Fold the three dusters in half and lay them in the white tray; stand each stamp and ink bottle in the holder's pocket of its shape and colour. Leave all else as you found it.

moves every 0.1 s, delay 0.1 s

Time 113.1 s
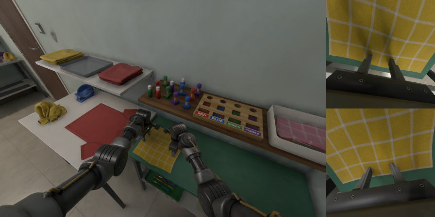C542 R520684351500600500548500588050e547635279 L471684378500600500452500412048e452614305 E500541

L500503500500500500497
R500503500500500500497
L500503500499500500497
R501503501500500500497
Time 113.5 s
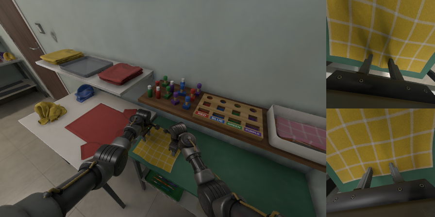C542 R520684351500600500548500588047e547635279 L471684378500600501452500412044e452614305 E500541

L500503500500500499497
R501503500500500500497
L499503499500500500497
R501503500500500500497
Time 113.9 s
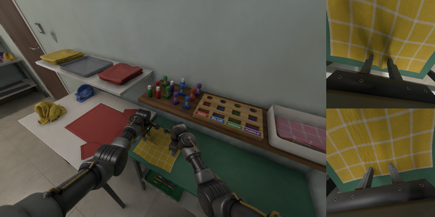C542 R520684351500600500548500588043e547635279 L472684378500600501452501412039e452614304 E500541

L500503500500500500497
R500503500500500500497
L500503500499500500497
R501503500500500500497
